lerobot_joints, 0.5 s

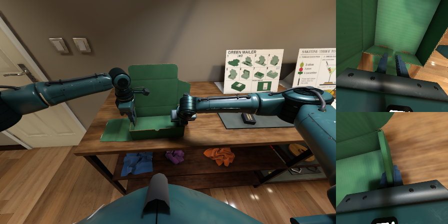R joints 85 32 -101 104 53 -71 81, 526 -98 24, 49 1 -87, 2 -100 0, 9. L joints 90 33 -93 90 86 -84 -31, 516 139 76, 9 0 -100, -100 -2 -9, 23. Torso joints 421. Base. Camera 110 -7 457, 75 -5 -66, -7 -100 0
{"right_j1.pos": 85.4, "right_j2.pos": 31.6, "right_j3.pos": -101.5, "right_j4.pos": 103.9, "right_j5.pos": 52.9, "right_j6.pos": -70.5, "right_j7.pos": 80.6, "right_grip.pos": 8, "left_j1.pos": 90.1, "left_j2.pos": 33.0, "left_j3.pos": -92.9, "left_j4.pos": 90.2, "left_j5.pos": 85.9, "left_j6.pos": -84.5, "left_j7.pos": -31.2, "left_grip.pos": 21, "t1.pos": 421.3, "forward.pos": 0.0, "left.pos": 0.0, "turn_left.pos": 0.0}

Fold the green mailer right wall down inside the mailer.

{"right_j1.pos": 83.0, "right_j2.pos": 31.0, "right_j3.pos": -102.4, "right_j4.pos": 102.0, "right_j5.pos": 49.5, "right_j6.pos": -68.7, "right_j7.pos": 81.7, "right_grip.pos": 22, "left_j1.pos": 88.4, "left_j2.pos": 32.2, "left_j3.pos": -93.8, "left_j4.pos": 88.0, "left_j5.pos": 85.8, "left_j6.pos": -83.5, "left_j7.pos": -32.4, "left_grip.pos": 24, "t1.pos": 420.1, "forward.pos": 0.1, "left.pos": 0.0, "turn_left.pos": 0.0}
